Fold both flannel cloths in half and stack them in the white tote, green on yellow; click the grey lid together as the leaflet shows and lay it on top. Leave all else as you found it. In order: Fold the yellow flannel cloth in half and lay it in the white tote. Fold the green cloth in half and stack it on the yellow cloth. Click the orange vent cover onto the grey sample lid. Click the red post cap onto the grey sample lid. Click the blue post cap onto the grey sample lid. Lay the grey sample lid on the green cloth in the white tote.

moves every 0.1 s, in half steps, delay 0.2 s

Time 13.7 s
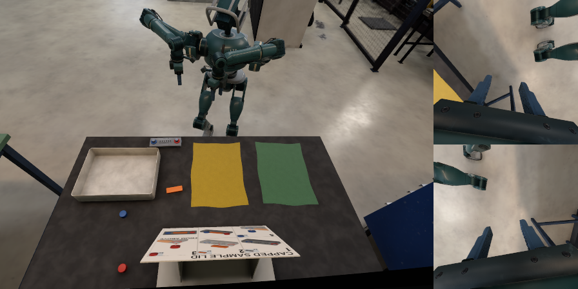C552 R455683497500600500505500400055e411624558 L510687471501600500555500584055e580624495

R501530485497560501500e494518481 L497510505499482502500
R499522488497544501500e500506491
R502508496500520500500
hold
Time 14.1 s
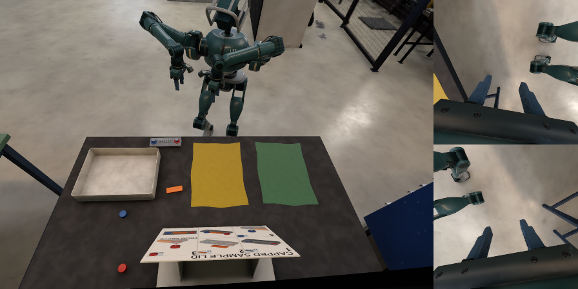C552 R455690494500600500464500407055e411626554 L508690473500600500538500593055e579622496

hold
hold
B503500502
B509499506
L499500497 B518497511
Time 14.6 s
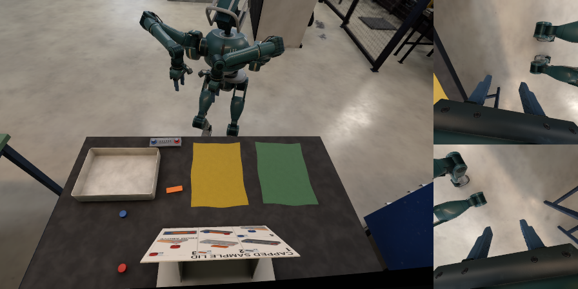C552 R456690494500600500462500407055e411626554 L509690473499600500538500592055e579622496

B528496516
B537495521
B545495526
B551494530
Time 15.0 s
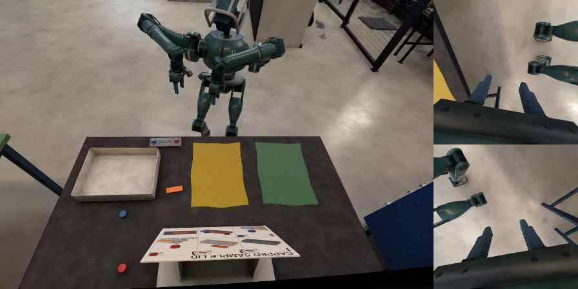C552 R456689483500600500466500406055e409626538 L509689463499600500534501594055e579622487

B557494534
B561493536
B564493538
B566493539
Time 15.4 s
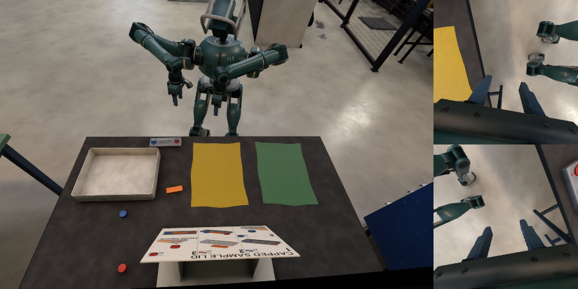C552 R458690454500600500475500403055e406626502 L513689439499600500525500597055e581622470

R500500500 B568493540
B567493540
B564493538
B562494537
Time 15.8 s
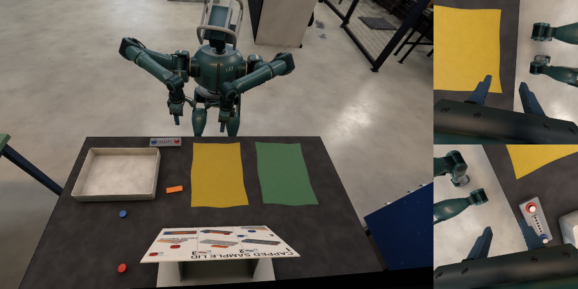C552 R465690418500600500487500401055e407626460 L521690410499600500513500599055e585623449

B557494533
B551494530
B545495527
B536496522
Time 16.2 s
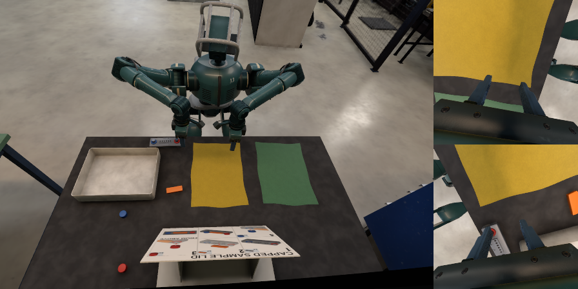C552 R475690387500600500498500400055e413626423 L532690386499600500502500600055e590622431

B528496517
B520497512
B511498507
hold
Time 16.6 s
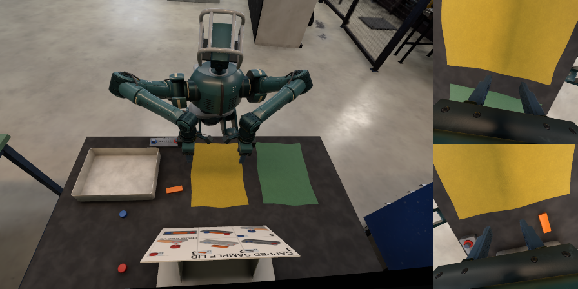C552 R482690370500600500504500400055e417626405 L539690372499600500496500600055e594623423

hold
hold
hold
hold
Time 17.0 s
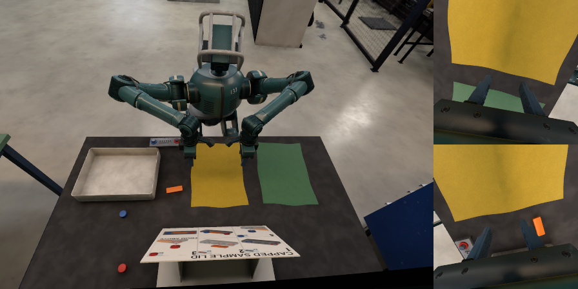C552 R483690368500600500505500400055e417626404 L540689371500600500495500600055e594622422

hold
R502530501500498500500 L505532503500498500500
R504560500e500528478 L509564504
R505576498500496500500e499542470 L513580506500496500500
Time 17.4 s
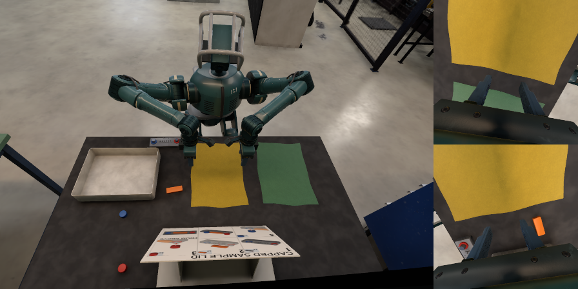C552 R483692368500600500506500400055e417626403 L540692371500600499495500600055e595623422

R505578498 L513580506500496500500
R504564500500498500500 L509564504500496500500
R502550501500498500500 L505550503
R500536500 L502538501
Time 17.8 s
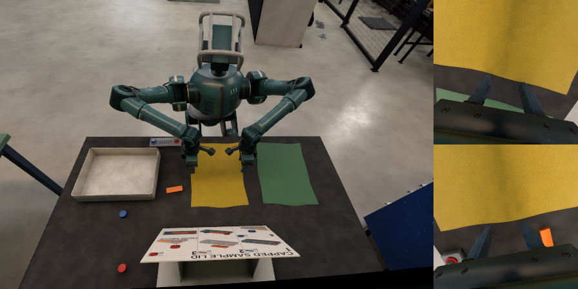C552 R484708368500600500508500400055e418634397 L543709372500600500492500600055e597629419

R500530500e496520489 L500532500
R500528500e496522489 L500526500
R500526500e495522491 L498524499
R502514501 L500516500
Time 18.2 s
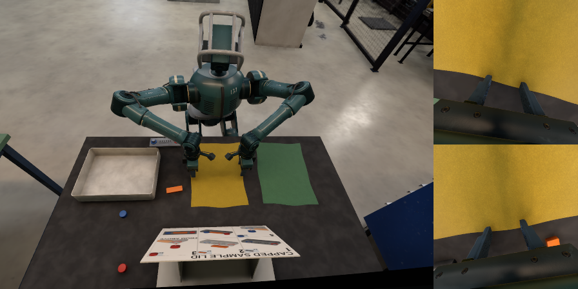C552 R484716367500600500508500400055e418638395 L543716372500600500492500600055e597632416

hold
hold
R500510500501500498492 L500510500500500500492
hold
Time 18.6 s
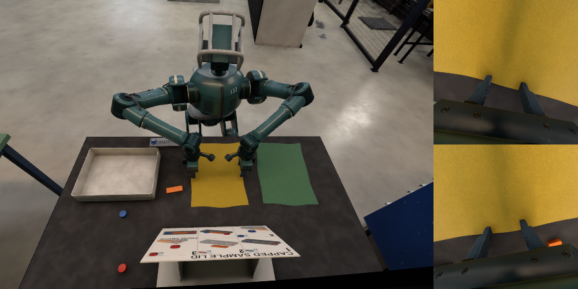C552 R484716367500600499508499400055e418639394 L543717372500600500492500600055e597632416

R500510500502500501500 L500510500500500500492
R500510500502500501492 L501510498500500500492
hold
R499510502502500501492 L501510498500500500492
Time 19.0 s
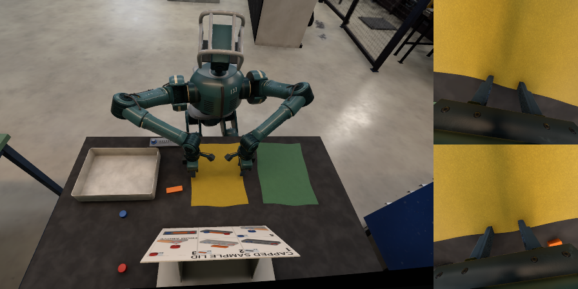C552 R484716367500600499508499400043e417640394 L543717373500600500492500600043e597632416

hold
R498510499502500501492 L501510498500500500492
hold
R498510499502500501492 L501510498501500498492
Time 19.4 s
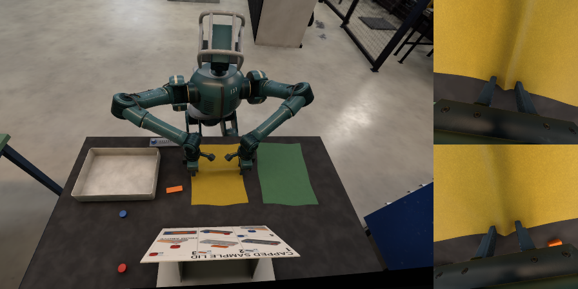C552 R484716368500600499508499400030e417640394 L543717373500600500492500600031e597632416

hold
R499510502502500501492 L501510498500500500492
hold
R497510501502500501492 L501510498500500500492
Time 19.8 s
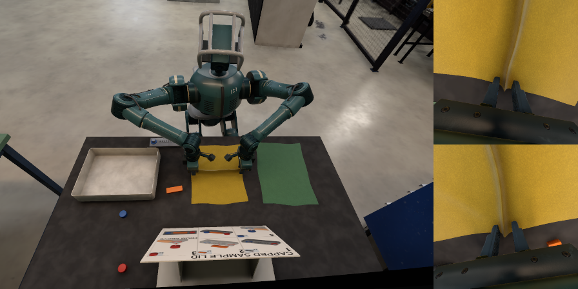C552 R485716367500600499508499400018e417640394 L543717372500600500492500600018e596632416

hold
R497510501502500501495 L501510498500500500495
hold
R498510499502502501497 L503510499501500498497
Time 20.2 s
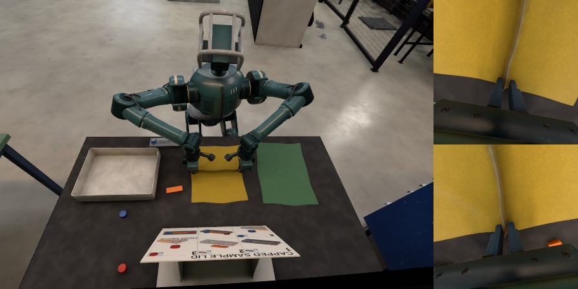C552 R485716368500600499509499400006e417640394 L543717373500600500492500600007e596632416

R498510499
L502510501500500500497
hold
R498510499500500500497
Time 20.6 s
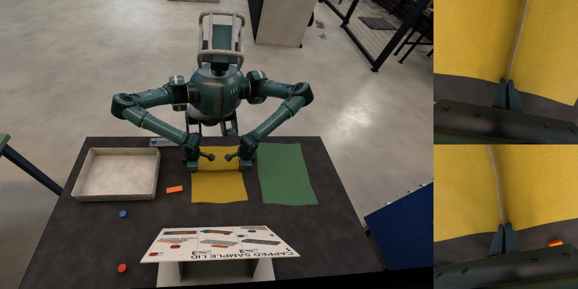C552 R485716368500600500508500400003e417640394 L543717372500600499492501600003e596632416

hold
hold
hold
R499472497501500503500 L502472501e497482510
R499432497 L502432501e499468520
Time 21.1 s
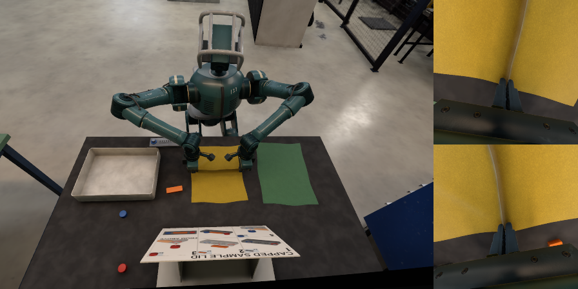C552 R485716368501600499508499400003e417640394 L543717372500600499492501600003e597632416

R500404500 L500404500e501464525
R499402502 L500400500e501466525
R500404500 L500402500e497466525
R501402498 L500402500
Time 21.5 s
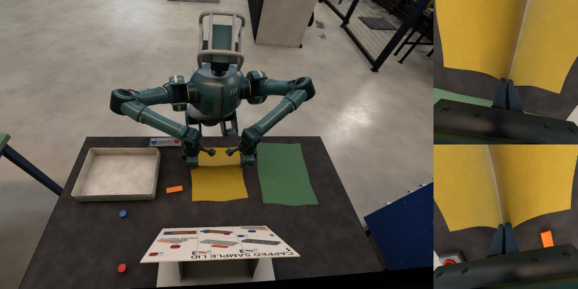C552 R484701368500600499508499400003e416633399 L543702372500600499492501600003e597625422

R499402497 L498402499
R494404495500498500500 L494404499501498498500
R483406485496492500500e501474521 L479406503496492498500
R470414474490484497500e494480522 L461414503491486496500
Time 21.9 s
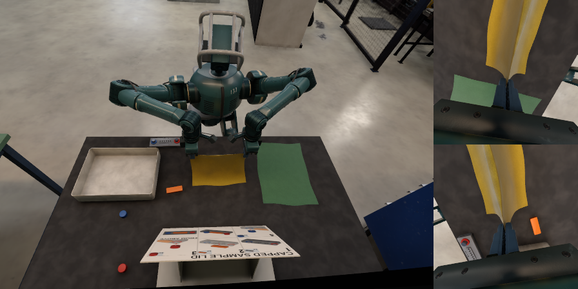C552 R484679367500600500508500400003e417627402 L543679372500600500491500600003e595619426

R455428460487478496500 L440428504487478496500
R443444448485472495500 L424446505485472495500e427462517
R437460442482468496500 L415462505482470496500e418466517
R436472444482468496500 L417472506482468496500e418474517
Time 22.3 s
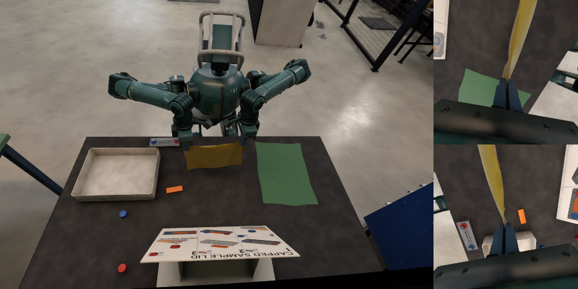C552 R476661360503600492522492403003e414626406 L532662373503600492478508597003e582610430

R441476448482470496500 L422476504482470496500
R447480454485474495500 L431480504484474497500
R469490472490484497500 L458490504490484497500
R492498489
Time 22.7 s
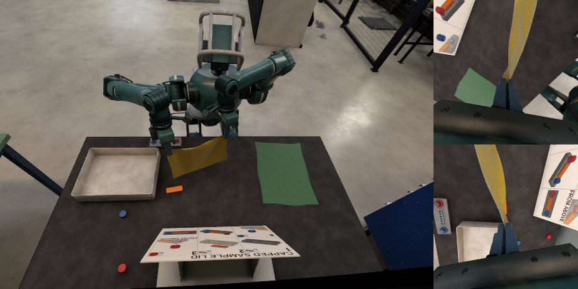C552 R462654349510598481543478412003e407630408 L514655374510598481457522588003e565606433

hold
R502500501
hold
hold
